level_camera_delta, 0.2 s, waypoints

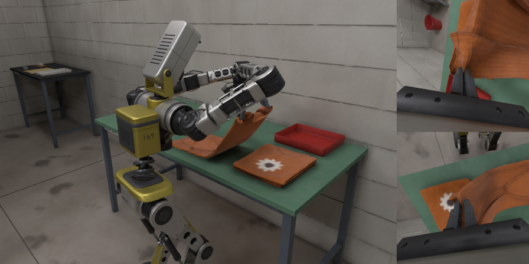R 175 431 1276, 0 100 0, -70 0 71, 8. L 320 433 1428, 41 81 -42, -56 59 58, 3. Base. Camera 1506, -1 36 93, 100 2 0

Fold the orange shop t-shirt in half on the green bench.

R515483485500500500499 L516483485495499494499 B500500500
